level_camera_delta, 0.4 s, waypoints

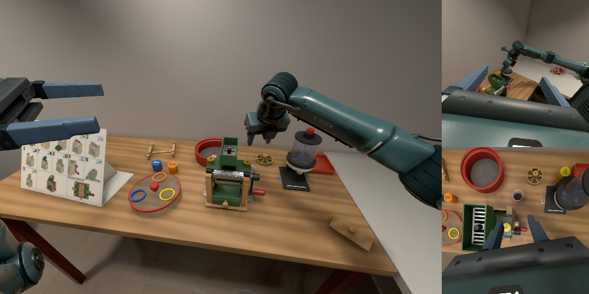R 125 288 469, -1 89 45, 99 -5 13, 51. L -190 85 239, 90 7 44, 43 12 -90, 110. Base. Camera 1437, 0 56 83, 100 0 0

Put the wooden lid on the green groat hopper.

R623580470490463504500 L500500500 B500500500
